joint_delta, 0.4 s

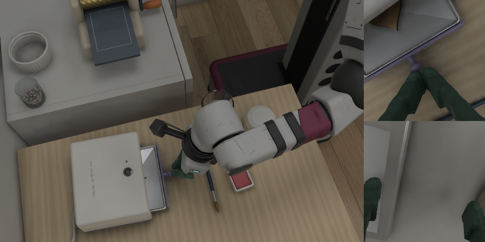R joints 51 5 56 10 -105 12, 562 -212 71, 0 0 -100, 0 100 0, 100. L joints 11 43 73 -132 69 -30, 459 398 -13, 34 -3 -94, -33 -94 -9, 0. Torso joints 771. Camera 502 670 800, -8 -42 -90, -97 25 -3

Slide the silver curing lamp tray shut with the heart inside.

R500500499500500500500 L562477425478496474501
